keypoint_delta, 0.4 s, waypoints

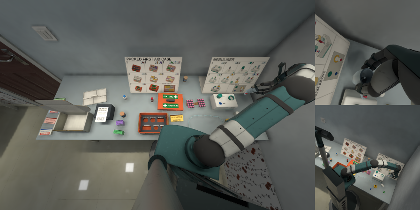R 714 658 414, -51 81 27, 75 58 -31, 33, tips 15 20 124, 24 67 125, 6 69 125. Base. Camera 822, 0 92 40, 100 0 0

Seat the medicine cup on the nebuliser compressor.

R468494511508517454491496481t501514497i499493499m500494498 B500500500
